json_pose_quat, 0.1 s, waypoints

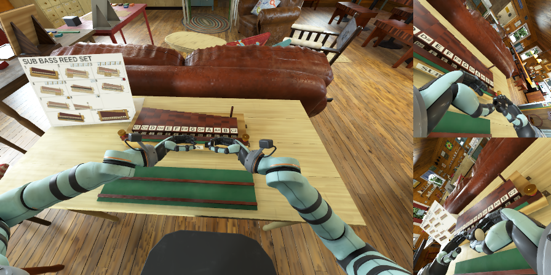R 410 2 960, 7 100 -3, 87 -7 -48, 25, tips 13 20 104, 20 57 105, 5 57 106. L 412 68 960, 5 -100 -2, -88 -5 48, 28, tips 13 -18 104, 20 -60 105, 5 -59 105. Base. Camera 156 6 1330, 61 4 -79, 6 -100 -1
{"right": {"position": [0.410, 0.002, 0.960], "rotation": [0.586, -0.630, -0.346, -0.375], "gripper": 0.025, "thumb": [0.013, 0.020, 0.104], "index": [0.020, 0.057, 0.105], "middle": [0.005, 0.057, 0.106]}, "left": {"position": [0.412, 0.068, 0.960], "rotation": [0.594, 0.623, -0.350, 0.371], "gripper": 0.028, "thumb": [0.013, -0.018, 0.104], "index": [0.020, -0.060, 0.105], "middle": [0.005, -0.059, 0.105]}, "base": [0.000, 0.000, 0.000]}

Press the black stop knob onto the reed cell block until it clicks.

{"right": {"position": [0.410, 0.001, 0.960], "gripper": 0.010, "thumb": [0.014, 0.035, 0.101], "index": [0.019, 0.049, 0.103], "middle": [0.005, 0.048, 0.103]}, "left": {"position": [0.412, 0.076, 0.960], "gripper": 0.029, "thumb": [0.013, -0.019, 0.104], "middle": [0.005, -0.058, 0.105]}}
